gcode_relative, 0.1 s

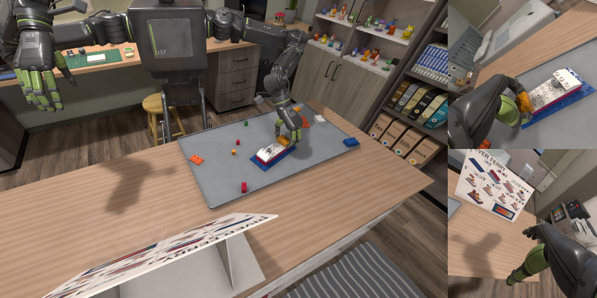R 482 -263 1116, 0 0 -100, 100 0 0, 96, tips 15 -12 123, 21 106 124, 4 106 125, -13 107 122, -28 104 102. L 473 388 853, 2 -1 -100, -87 -50 -1, 41, tips 15 -18 124, 23 -75 125, 6 -75 125, -10 -43 56, -22 -42 51. Base. Camera 1009 50 1390, -69 13 -71, 17 99 1

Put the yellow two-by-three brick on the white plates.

T2 G91 G1 X0.0 Y0.0 Z0.0 A0.0 B0.0 C0.0 S27.0
